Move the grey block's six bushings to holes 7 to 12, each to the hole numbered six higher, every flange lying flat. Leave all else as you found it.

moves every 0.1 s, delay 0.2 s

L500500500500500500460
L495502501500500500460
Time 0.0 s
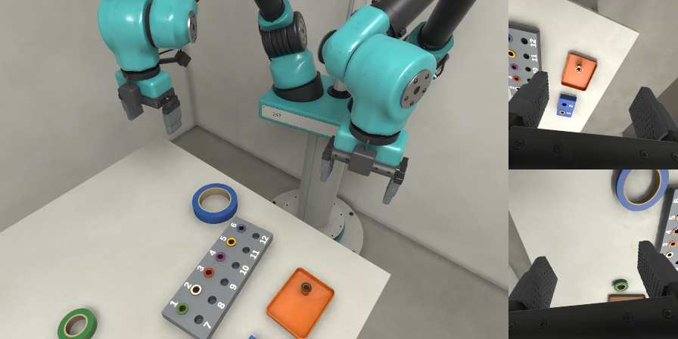C544 R446599390500600500589500455094 L542598345500600500589499454094

L488505504500500500460
L476511508500500500460
L463517511500501500460
L455522513500501500468
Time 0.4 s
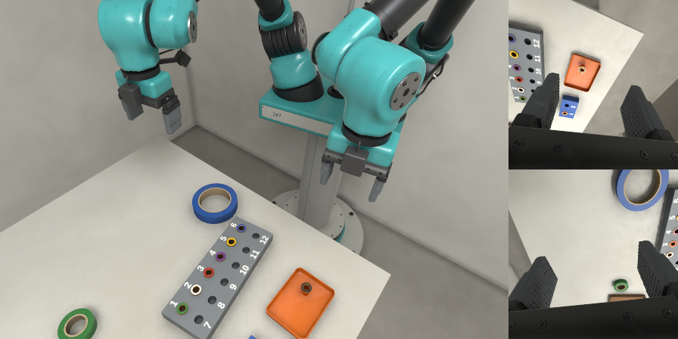C544 R446599390500600500589500455094 L537600347500600500589499454063

L455524514
L457525513
L457528513
L460529512500501501500
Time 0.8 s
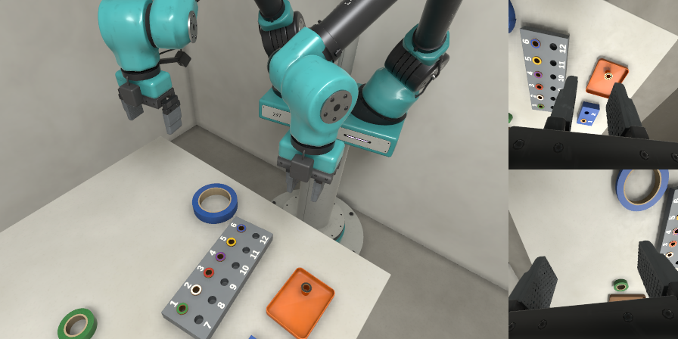C544 R446599390500600500589500455094 L517611353501600500589499453031

L461532511
L465536511500501500500
L468541510
L476540508
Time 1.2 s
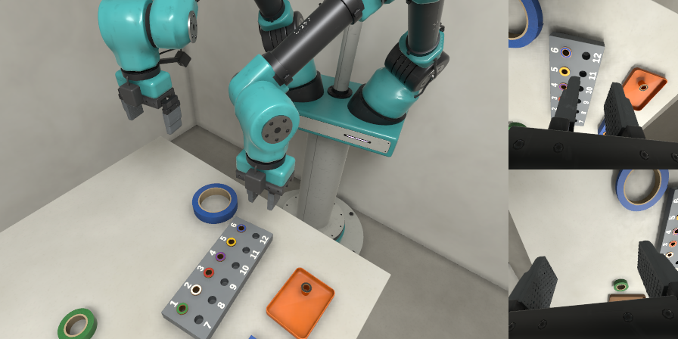C544 R446599390500600500589500455094 L500625357501600500588499452031

L483541505
L491532502
L496522501
L499511501
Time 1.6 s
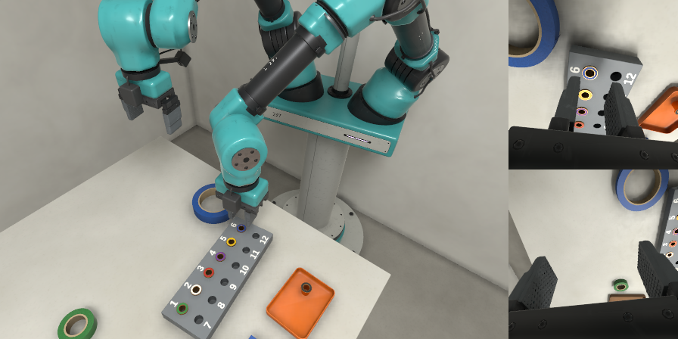C544 R446599390500600500589500455094 L492641359501600500588499452031

hold
hold
L500501500
L500505499
L500510498
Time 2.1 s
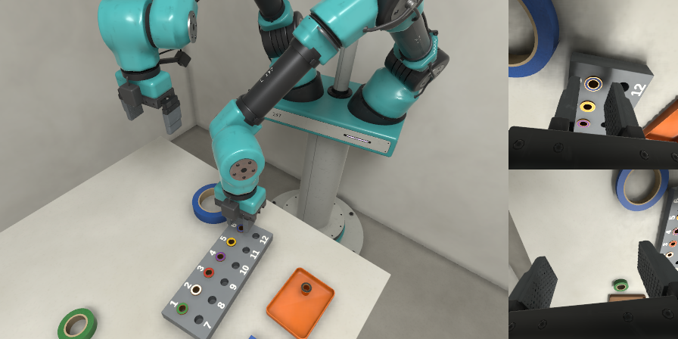C544 R446599390500600500589500455094 L491645360500600500588500452031

L500510498
L500508499
L500506500
L500504500
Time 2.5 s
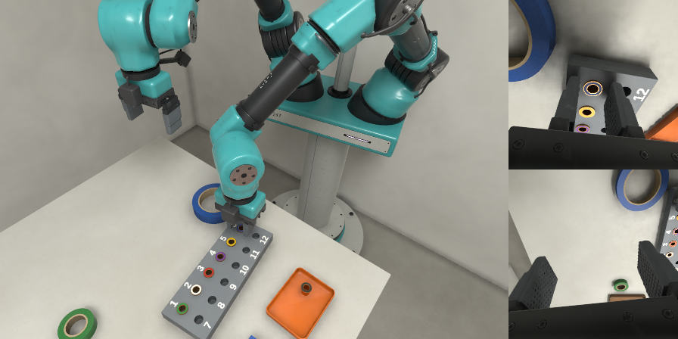C544 R446599390500600500589500455094 L491648359500600500588500452031

hold
hold
L500500500500500500469
hold
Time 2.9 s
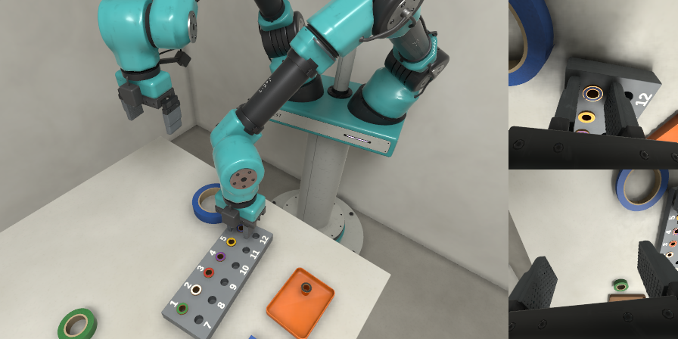C544 R446599390500600500589500455094 L491650359500600500588500452031

hold
hold
hold
hold
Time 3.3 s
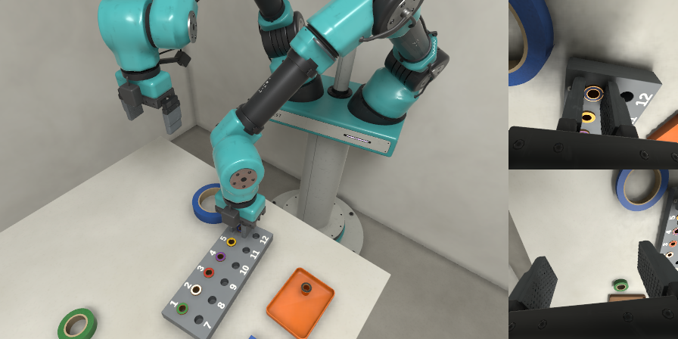C544 R446599390500600500589500455094 L491650359500600500588500452021

L500495500
L500491500
L500487500
L502487499
L510489495
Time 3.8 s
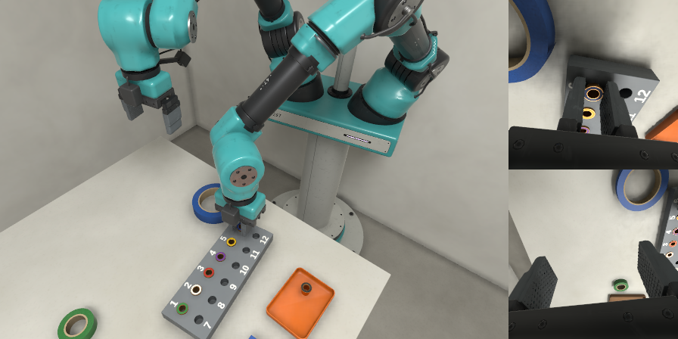C544 R446599390500600500589500455094 L491647359500600500588500452021

L518495490
L518500489
L515504491
L508503495
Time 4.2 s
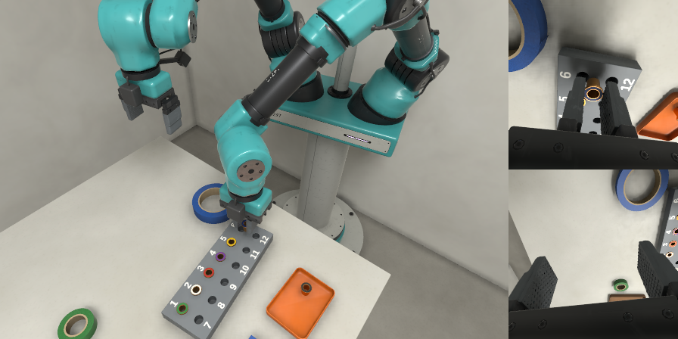C544 R446599390500600500589500455094 L496643357500600500588500452021

L503501498
hold
hold
L500502500
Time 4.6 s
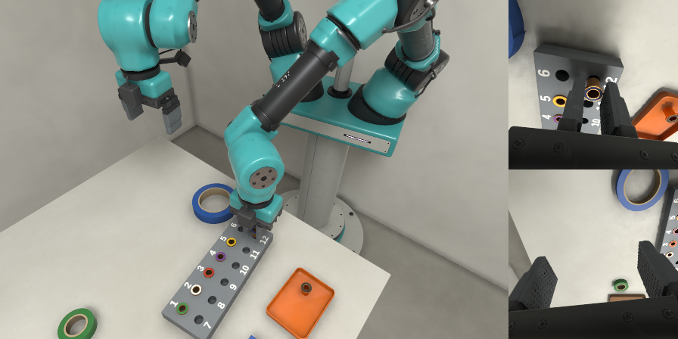C544 R446599390500600500589500455094 L500644354500600500588499452021

L500503500
L500505500
L500505500
hold
L500501500
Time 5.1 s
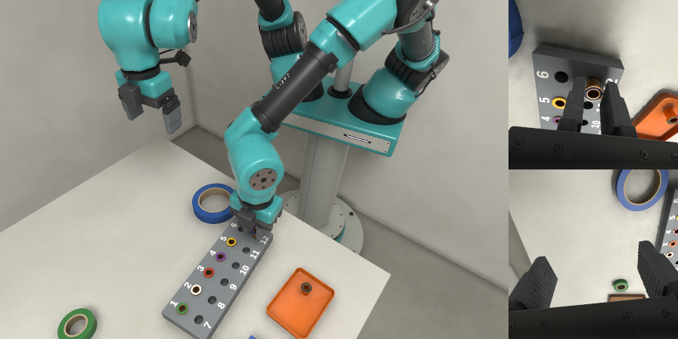C544 R446599390500600500589500455094 L500646354500600500588499452021

hold
hold
L500504500
L500508500
L500508500
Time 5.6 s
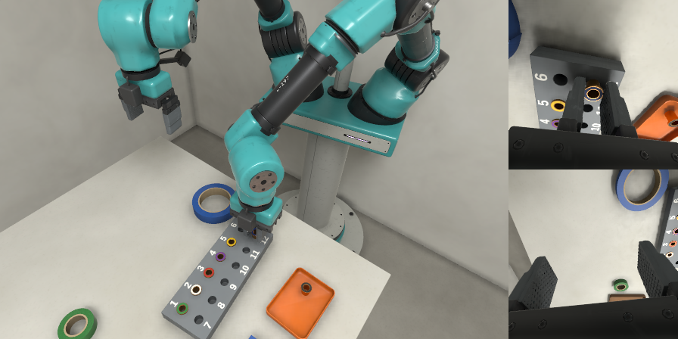C544 R446599390500600500589500455094 L500647354500600500588500452021

L500505500
L500503500
L500501500500500500510
hold
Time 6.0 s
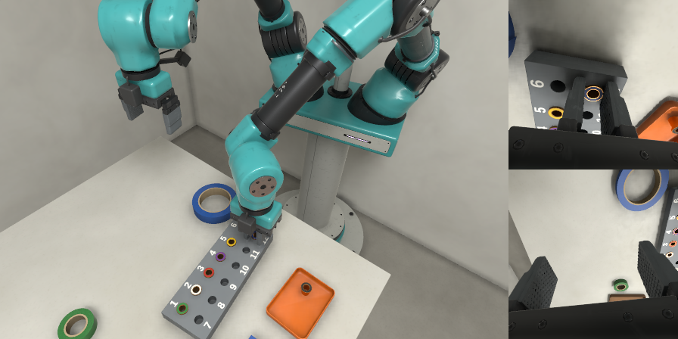C544 R446599390500600500589500455094 L500650354500600500588499452021

hold
hold
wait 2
L500496500
L497492499
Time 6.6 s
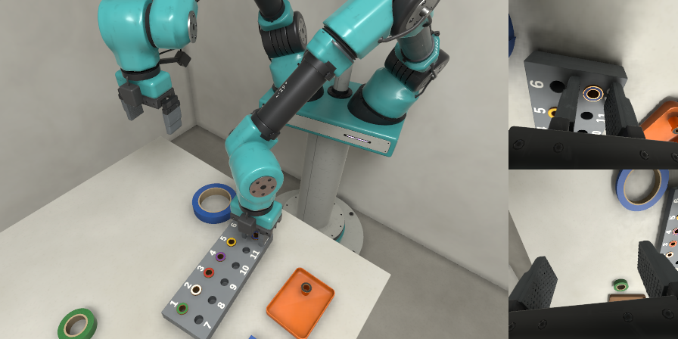C544 R446599390500600500589500455094 L500650354500600500588499452031

L485492495
L472496491
L470500491
L474503492
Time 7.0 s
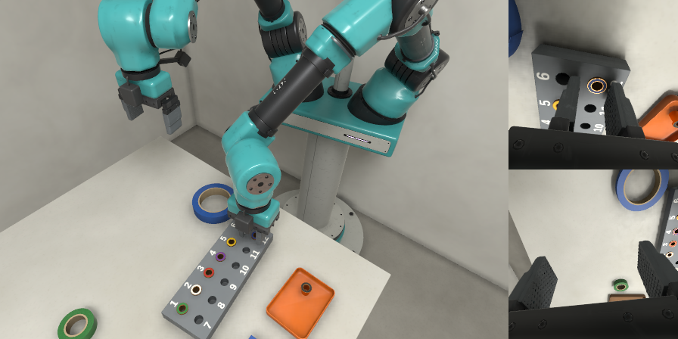C544 R446599390500600500589500455094 L495647353500600500588499452031

L485503495
hold
hold
hold
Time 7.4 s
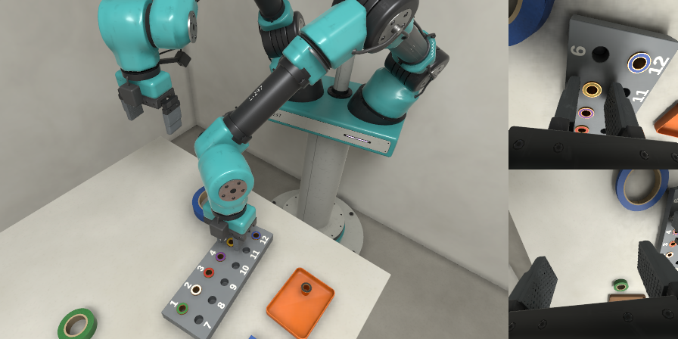C544 R446599390500600500589500455094 L486648350501600500588499452031

L500502500
L500505500
L500505500
L500503500
hold
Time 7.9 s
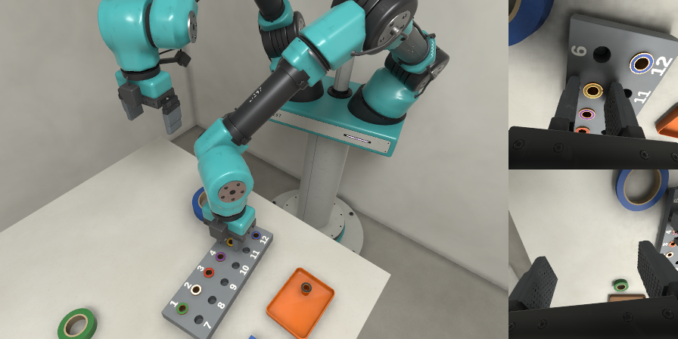C544 R446599390500600500589500455094 L486649350501600500588499452031

hold
L500500500500500500469
hold
hold
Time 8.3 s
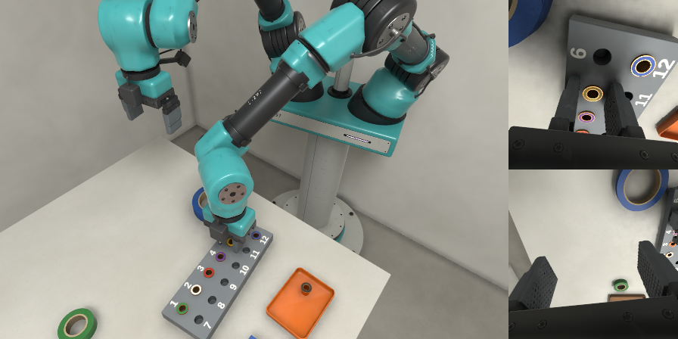C544 R446599390500600500589500455094 L486650350500600500588499452031

hold
hold
hold
L500496500
L500491500
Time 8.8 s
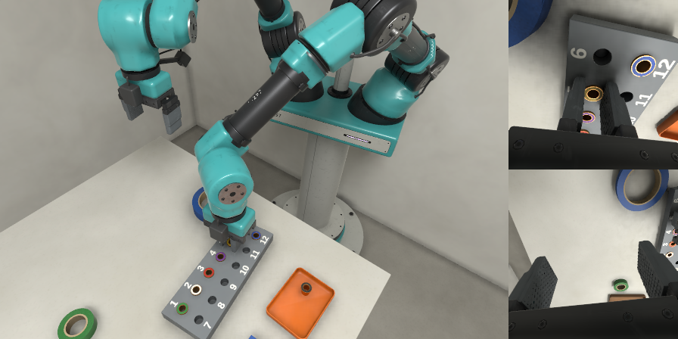C544 R446599390500600500589500455094 L486650350500600500588499452021

L500487500
L501486499
L510489494
L518495490
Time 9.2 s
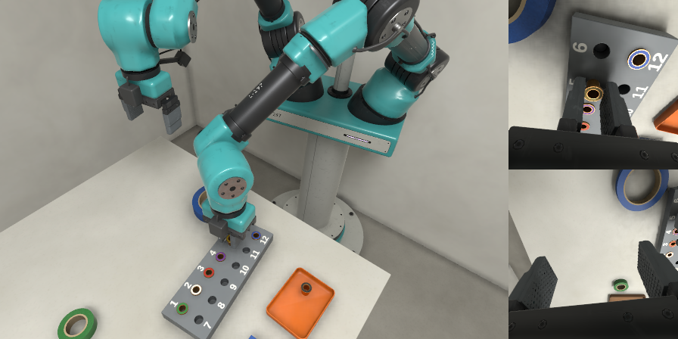C544 R446599390500600500589500455094 L486645350500600500588500452021

L519501489
L515504491
L508503495
hold
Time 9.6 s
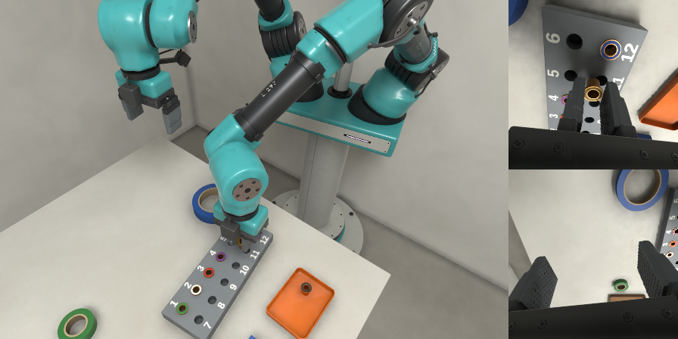C544 R446599390500600500589500455094 L493644346500600500588500452021

L500500500
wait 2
L500501500
L500503500
L501505500
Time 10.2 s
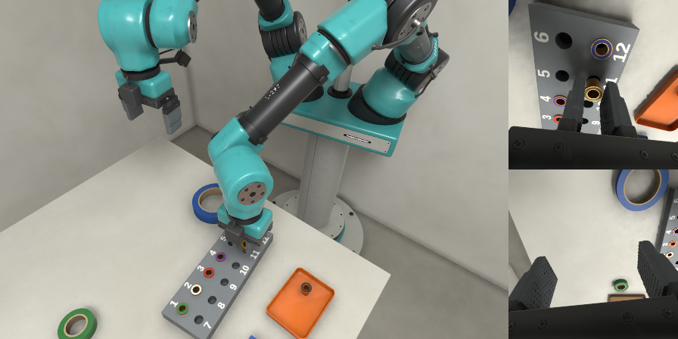C544 R446599390500600500589500455094 L495645345501600500588499452021

L500505500
L500503500
hold
hold
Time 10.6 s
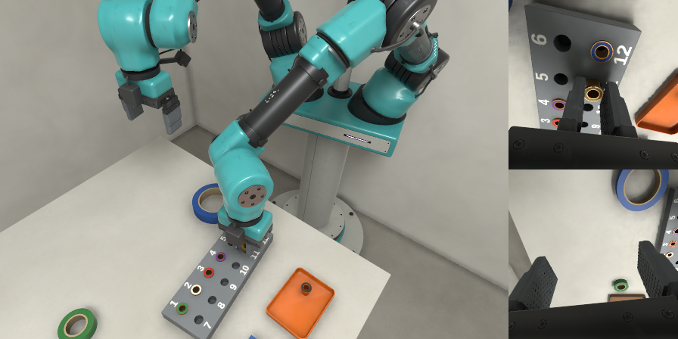C544 R446599390500600500589500455094 L495646345501600500588499452021

L500505500
L500509500
L500508500
L500505500
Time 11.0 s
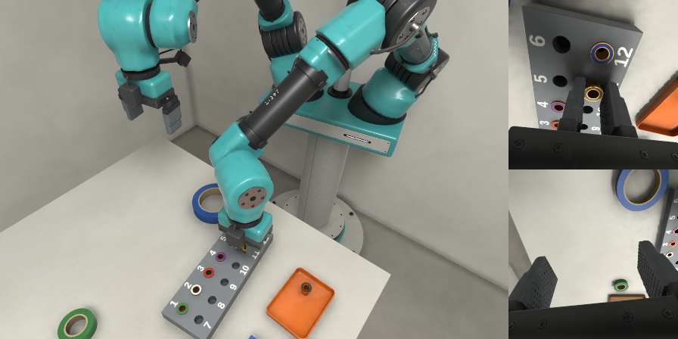C544 R446599390500600500589500455094 L495648345500600500588499452021

hold
L500501500500500501510
hold
hold
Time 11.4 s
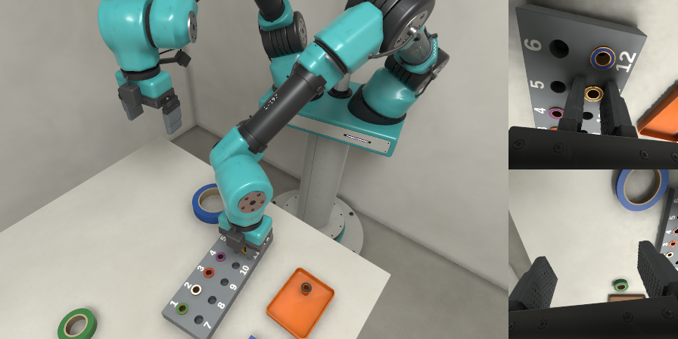C544 R446599390500600500589500455094 L495650345500600500588500452021

hold
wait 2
L500496500
L498492499
L485492495
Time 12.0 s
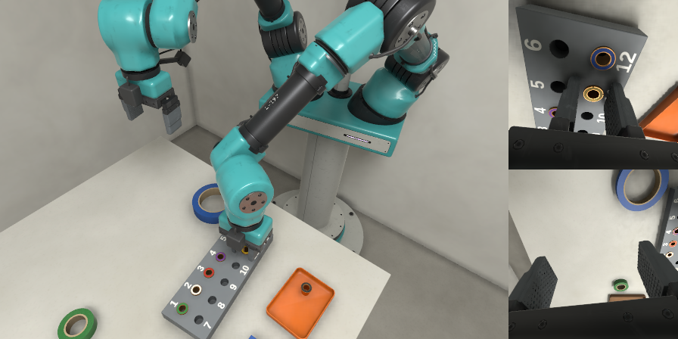C544 R446599390500600500589500455094 L495650345500600500588500452031

L472496491
L469500490
L473503492
L485503496
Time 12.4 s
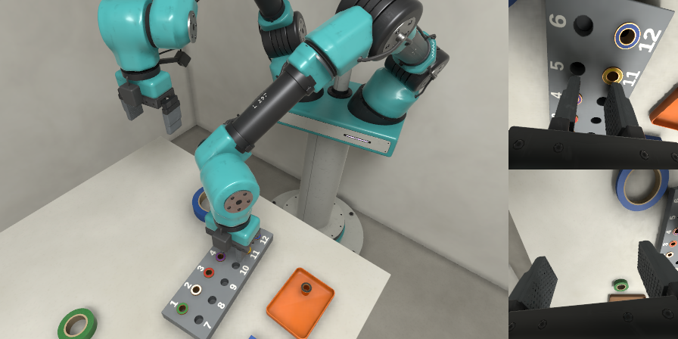C544 R446599390500600500589500455094 L485647342500600500588500452031

hold
hold
hold
L500503499
L500505499
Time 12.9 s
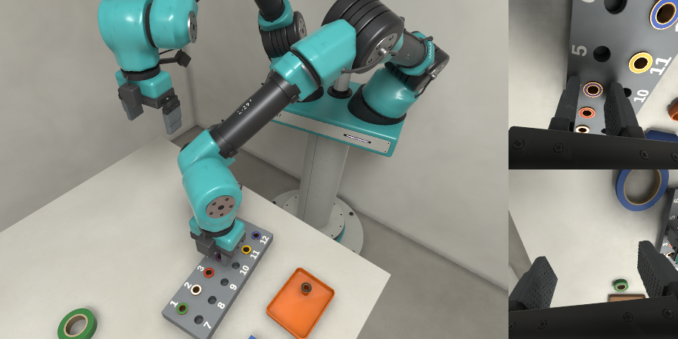C544 R446599390500600500589500455094 L481648341500600500588500452031

L500505500
hold
L500502500
L500501500500500500469
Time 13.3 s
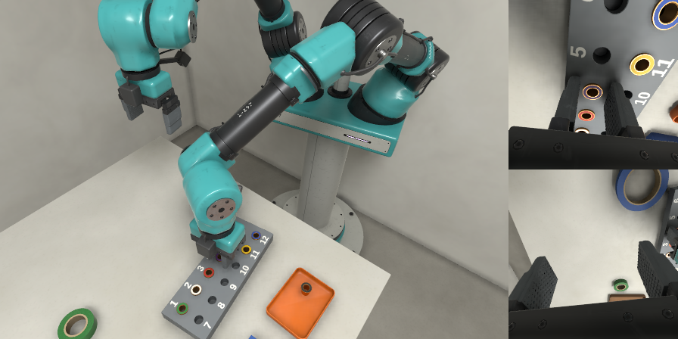C544 R446599390500600500589500455094 L481649341500600500588500452031

hold
hold
hold
hold
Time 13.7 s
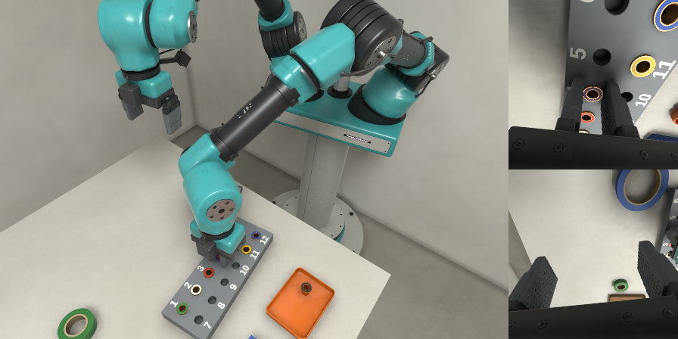C544 R446599390500600500589500455094 L481650341500600500588500452022

hold
L500496500
L500491500
L500487500
L501486499
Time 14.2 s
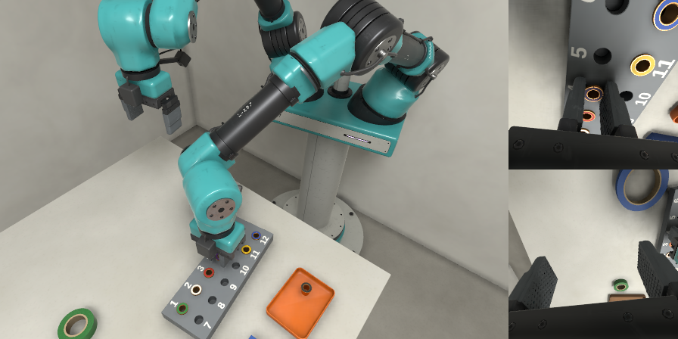C544 R446599390500600500589500455094 L481649341500600500588500452020

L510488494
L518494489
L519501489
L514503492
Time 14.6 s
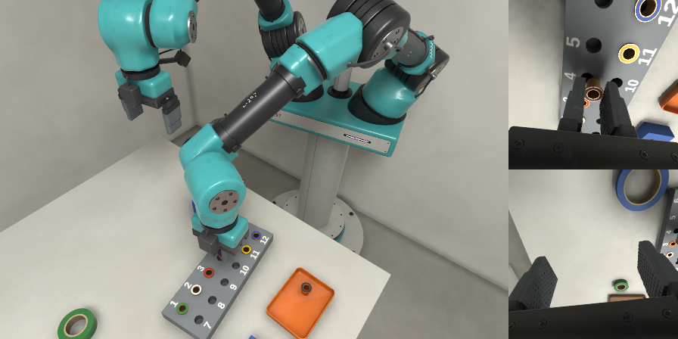C544 R446599390500600500589500455094 L486643338500600500588500452020

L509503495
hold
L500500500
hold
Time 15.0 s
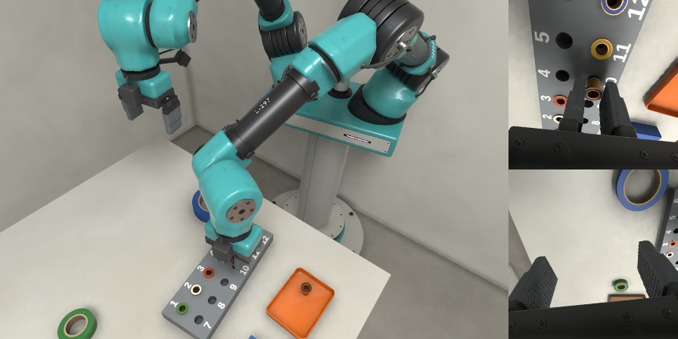C544 R446599390500600500589500455094 L490645336500600500588500452020

hold
L500500500497500501500
L500500500494500503500
L500500500494500504500
L500500500495500504500
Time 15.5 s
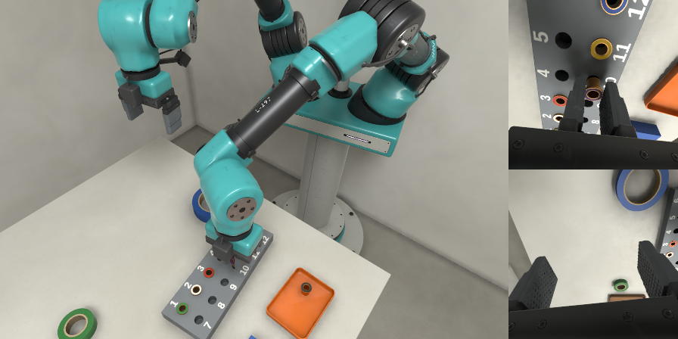C544 R446599390500600500589500455094 L490644336499600497588500452020

hold
hold
hold
L500501500
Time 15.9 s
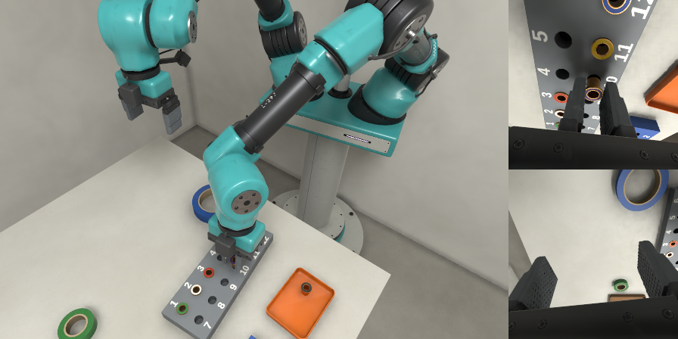C544 R446599390500600500589500455094 L490644336494599491588501452020

L500503499
L500505499
L500505500
L500504501
hold
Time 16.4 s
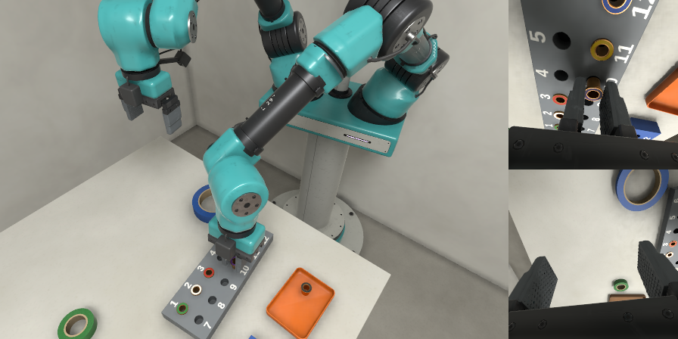C544 R446599390500600500589500455094 L490645336494599491588500452020

hold
L500501500
L500498500
hold
hold
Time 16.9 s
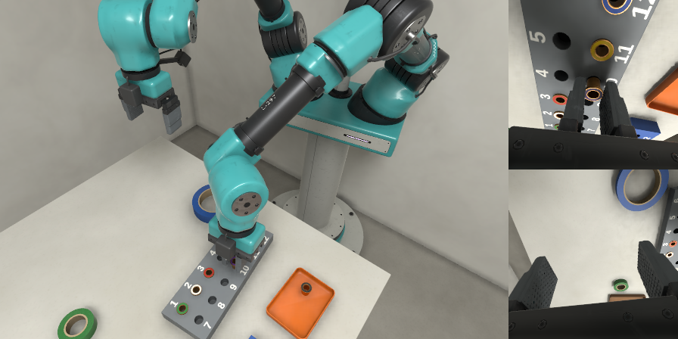C544 R446599390500600500589500455094 L490645336494599491588500452020

hold
L500500501
L500501501
L500503500
L500505500
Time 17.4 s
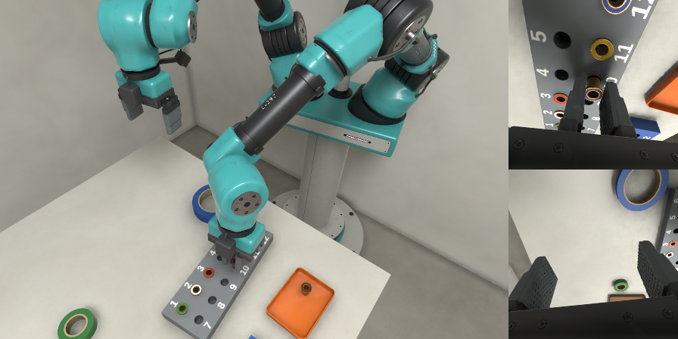C544 R446599390500600500589500455094 L490645336494599491588501452020

hold
L500501500
hold
hold
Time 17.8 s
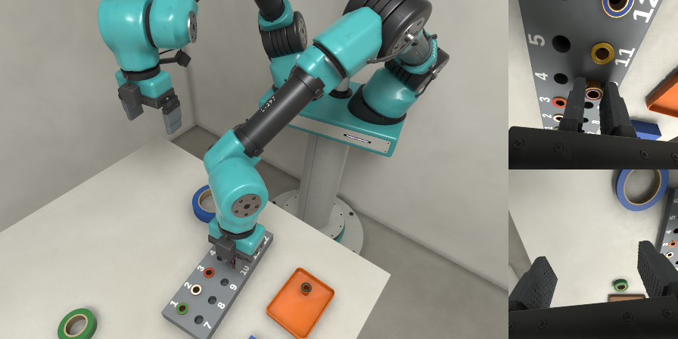C544 R446599390500600500589500455094 L490647336494599491588501452020

L500503500
L500506500
L501507500502500498500
L500505500505501497500
L500504500506500496500
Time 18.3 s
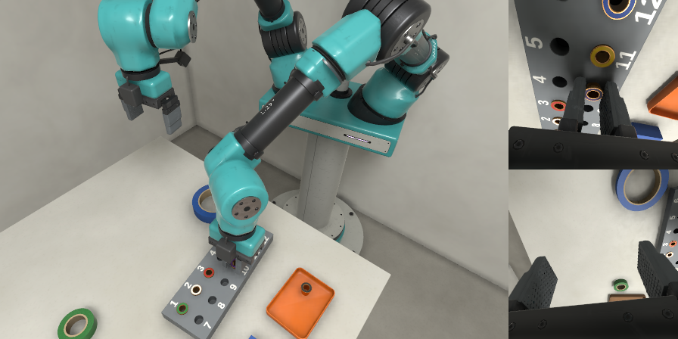C544 R446599390500600500589500455094 L490648336495599491588500452020

L500503500505500496500
L500504500503500498500
L500502500502500499511
hold
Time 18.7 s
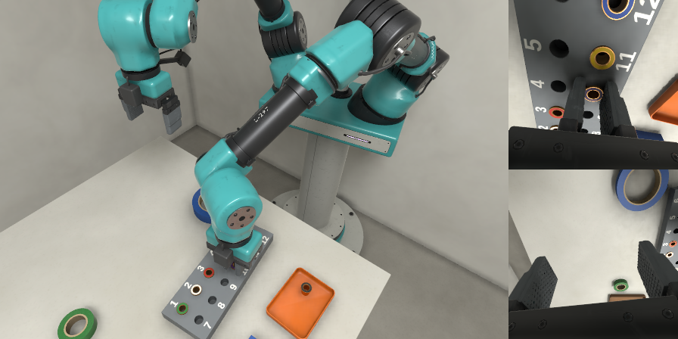C544 R446599390500600500589500455094 L490650336500600499588500452020

L500500500500500500500
hold
hold
hold
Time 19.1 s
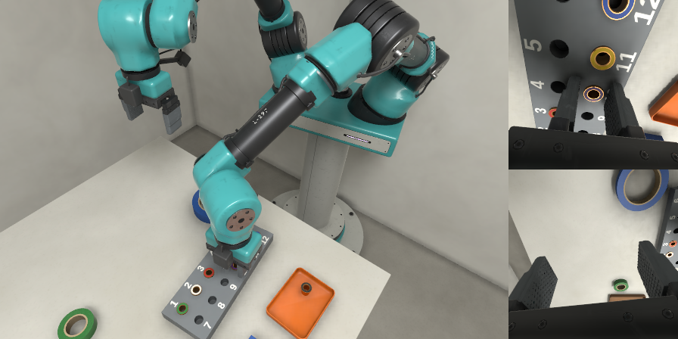C544 R446599390500600500589500455094 L490650336500600500588500452031

L500496500
L498492499
L485492495
L472495491
L469500491
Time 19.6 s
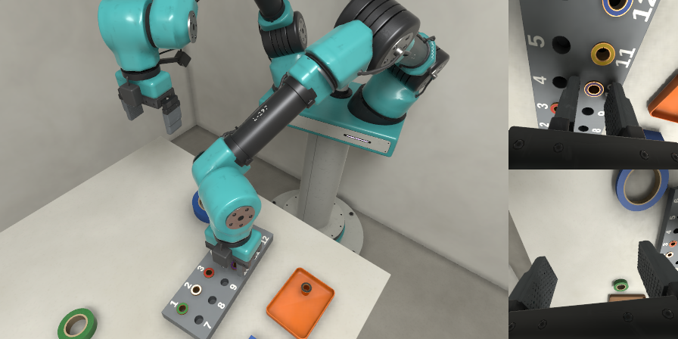C544 R446599390500600500589500455094 L489647336500600500588500452031

L475503492
L485504495
hold
hold
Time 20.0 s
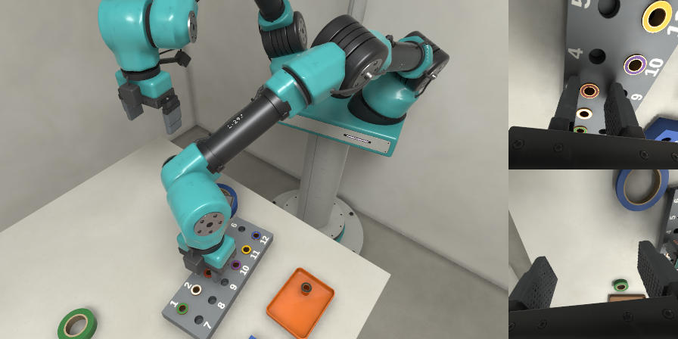C544 R446599390500600500589500455094 L476648332500600500588500452031

hold
L500502500
L500504500
L500505500
